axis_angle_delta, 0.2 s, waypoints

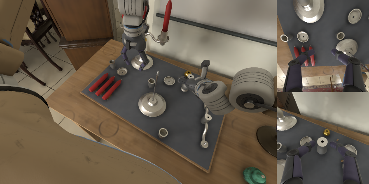R 506 46 99, 71 35 -62, 44 -90 0, 40, tips 0 -29 146, 0 27 147. L 410 271 140, 0 0 -100, 0 -100 0, 46, tips 0 32 146, 0 -31 146. Base. Head 33 56. Camera 86 40 527, 47 30 -83, 54 -84 0

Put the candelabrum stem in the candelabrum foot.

right position: 0.0 0.0 0.0; rotation: 0.77 0.57 0.28 0.1; gripper: 3.1; thumb: 0.0 0.4 0.0; index: 0.0 -0.5 0.0
left position: 0.0 0.0 0.0; rotation: 0.77 -0.64 -0.03 0.1; gripper: 4.7; thumb: 0.0 0.0 0.0; index: 0.0 0.0 0.0
head: -0.1 0.0
